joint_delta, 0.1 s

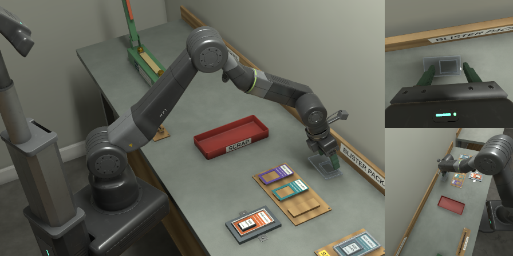R joints 36 56 64 3 41 -12, 582 -451 53, 28 -16 -95, -44 -90 2, 70. Torso joints 492. Camera -611 -1081 1202, 55 58 -60, 67 -74 -9

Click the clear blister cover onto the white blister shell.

R498510496502489512500
